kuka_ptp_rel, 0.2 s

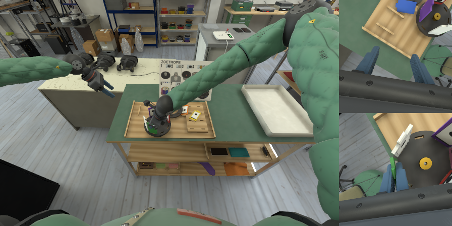R joints 103 19 -128 122 -120 35 45, 578 107 144, 13 41 -90, 96 -30 0, 5. L joints 103 68 -115 112 -74 50 -35, 727 336 264, 17 -47 -87, -94 -34 0, 64. Torso joints 885. Base. Head 0 48. Camera 143 7 742, 66 0 -75, 1 -100 0

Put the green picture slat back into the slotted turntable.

R: PTP_REL {A1 -0.69, A2 1.44, A3 0.07, A4 -0.48, A5 4.94, A6 -1.84, A7 -11.94}
R: GRIP(0.3)
L: PTP_REL {A1 -0.28, A2 -0.09, A3 -0.13, A4 -0.08, A5 -0.16, A6 -0.32, A7 -0.06}
SET_torso({t1 4.0})
